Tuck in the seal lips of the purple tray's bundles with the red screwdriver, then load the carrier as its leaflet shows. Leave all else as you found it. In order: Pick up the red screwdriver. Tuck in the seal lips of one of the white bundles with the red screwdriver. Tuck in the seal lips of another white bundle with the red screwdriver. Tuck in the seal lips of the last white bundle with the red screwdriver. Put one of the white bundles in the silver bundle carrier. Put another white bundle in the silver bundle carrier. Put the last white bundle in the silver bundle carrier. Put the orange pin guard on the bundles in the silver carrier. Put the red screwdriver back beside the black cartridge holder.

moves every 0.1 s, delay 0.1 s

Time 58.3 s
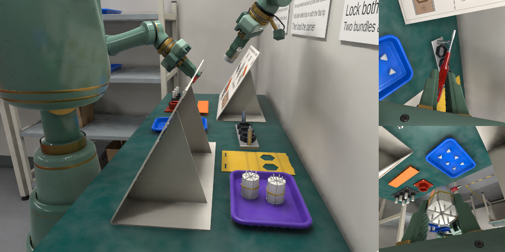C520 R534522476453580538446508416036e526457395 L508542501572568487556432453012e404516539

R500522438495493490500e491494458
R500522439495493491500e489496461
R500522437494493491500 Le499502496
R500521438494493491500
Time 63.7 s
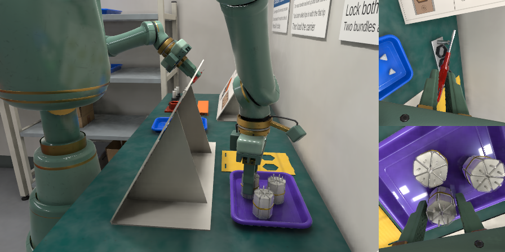C520 R533583386500600500465500406037e508468354 L508542501572568487556432453012e404517538

R500500501500500500490
R500500500500500500490
R500500500500500500490
hold
hold
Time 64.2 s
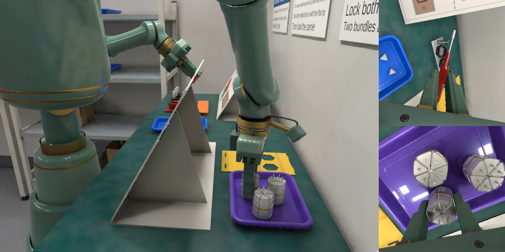C520 R533583386500600500465500406036e508468354 L508542501572568487556432453012e404517538

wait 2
R500493500
R500484500
R500469500
R500457503501498500500
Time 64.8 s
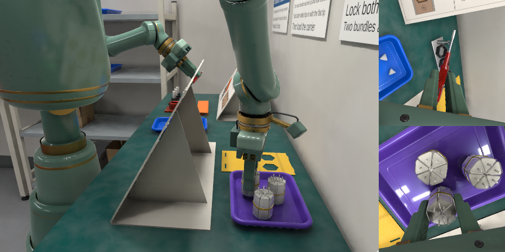C520 R533580386500600500465500406036e507466352 L508542501572568487556432453012e404517538

R500450513502494501500
R500451525504489503500
R501458541507483505500
R501467554509478506500e516496515
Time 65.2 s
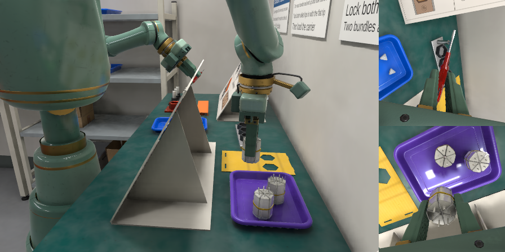C520 R533561391499600503473503404036e501459345 L508542500572568487556432453012e404517538

R501472562510474507500e524498525
R501474564511473506500
R500475564511473506500
R500474563512474506500
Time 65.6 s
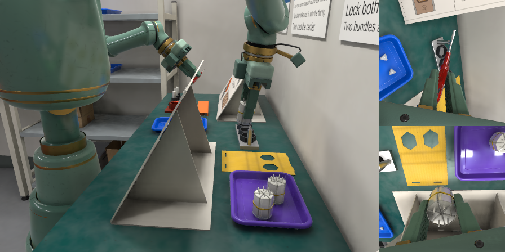C520 R533548416486598515508516402036e509458353 L508542501572568487556432453012e404517538

R500474563513475505500
R501475563515475503500
R501475563516476502500
R501474563517476501500
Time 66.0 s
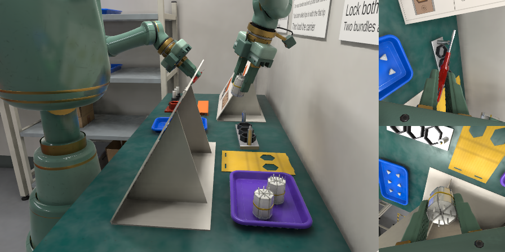C520 R534538442472593525541535416036e519458369 L508542501572568487556432453012e404517538

R500474562518477501500
R500475562518477500500
R497476562519477500500
R492478560519477500500
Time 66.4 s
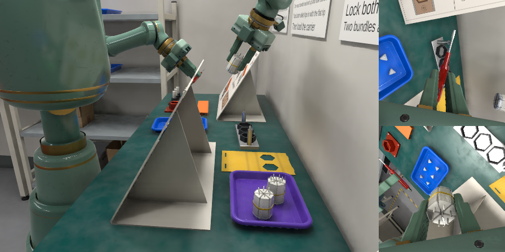C520 R534527469460584535565554446036e525460388 L508542501572568487556432453012e404517538

R478484556520478499500
R466492551520480498500e498512531
R462502541517484499500e496515523 L498499499499500500500
R466509531513489499500e496515518 L497500499498500500500
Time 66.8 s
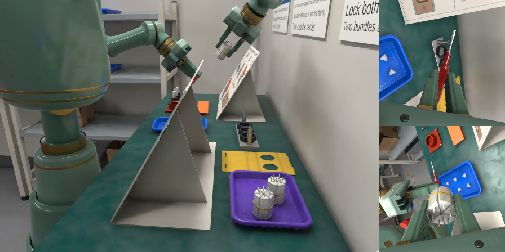C520 R526520493447574542577562487036e526464406 L508542501572568487556432453012e404517538

R472515523508494499500
R477517518 L499500500
R483516513501499500500
R489512508501500500500
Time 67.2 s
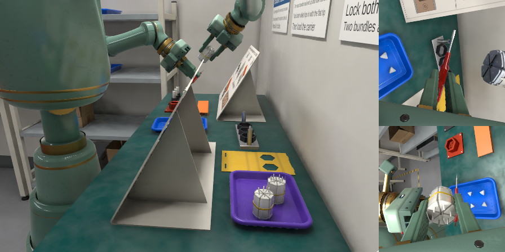C520 R514525505443569545578562503036e524470413 L508543501572568486556431455012e403517538

R494507503
hold
hold
R500499500
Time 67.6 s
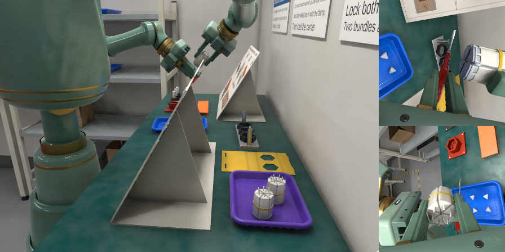C520 R510529507443568546578562504036e523472414 L508543501572568485556431455012e403517538

R500499500499500500500
R500499500497503502500
R500500500493508505500
R500500500487516510500
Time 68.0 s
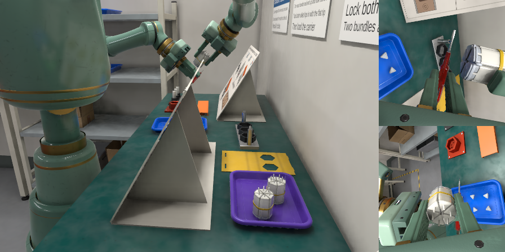C520 R511529507443569545577563501036e523472415 L508543501572568485556431455012e403517538

R500499500482523515500
R499499499476529520500
R499500499472534523500
R500500500470537524500 L500499500
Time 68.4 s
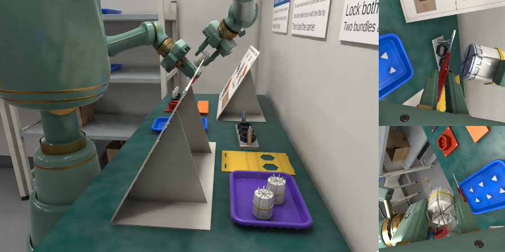C520 R511528507443568545557573462036e523471415 L508543501572568485556431455012e403517538

R500499500469537524500
R499499500469537525500
R499499500469537525500
R500499500469537525500
